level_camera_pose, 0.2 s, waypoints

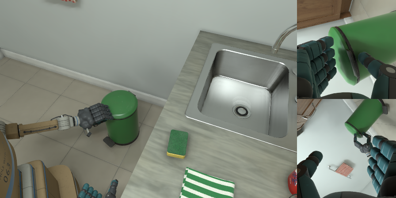R -209 1037 350, 16 24 96, -77 64 -3, 118, tips 0 -74 181, 43 70 184, 14 70 184, -14 70 184, -43 70 184. L -280 1182 860, 79 39 47, -43 90 -3, 56, tips 0 42 180, 43 -39 183, 14 -39 183, -14 -39 183, -43 -39 183. Camera 1550, 0 76 65, 100 0 0
R448759337516524596423564497118t500500500i500500500m500500500r500500500l500500500 L430796465579539547457590497056t500500500i500500500m500500500r500500500l500500500

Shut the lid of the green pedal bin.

R448759337516524596423564497119 L430796465579540547456590496056i500499500m500499500r500499500l500499500
